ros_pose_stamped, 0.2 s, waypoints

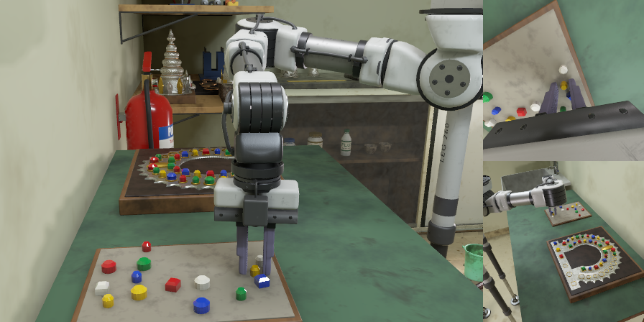R 610 144 31, 1 0 -100, -97 25 -1, 22. Base. Camera 743 753 364, -17 -94 -28, -98 18 1
pose: {position: {x: 0.6098, y: 0.1436, z: 0.0310}, orientation: {x: -0.614, y: 0.789, z: -0.002, w: 0.004}}
gripper: {position: 0.0219}
base: {forward: 0.0000, left: 0.0000, turn_left: 0.000}

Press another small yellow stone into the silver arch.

pose: {position: {x: 0.6098, y: 0.1436, z: 0.0311}, orientation: {x: -0.614, y: 0.789, z: -0.002, w: 0.004}}
gripper: {position: 0.0000}
base: {forward: -0.0001, left: -0.0001, turn_left: 0.000}
